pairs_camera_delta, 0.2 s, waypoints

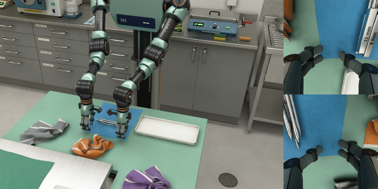R -278 162 1586, -1 84 54, -31 51 -80, 32, tips 0 -25 146, 12 24 147, -12 24 147. L -92 197 1537, -1 84 55, 30 -52 80, 32, tips 0 25 145, 12 -24 147, -12 -24 147. Base. Camera 1884, 1 -84 -55

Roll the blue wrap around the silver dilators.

R: position x=+0 y=+4 z=+5 grip=+1 thumb thumb_x=+0 thumb_y=+0 thumb_z=+0 index index_x=+0 index_y=+0 index_z=+0 middle middle_x=+0 middle_y=+0 middle_z=+0 | L: position x=+0 y=+5 z=+5 grip=-1 thumb thumb_x=+0 thumb_y=+0 thumb_z=+1 index index_x=+0 index_y=+0 index_z=+0 middle middle_x=+0 middle_y=+0 middle_z=+0 | base forward=+0 left=+0 turn_left=+0.0
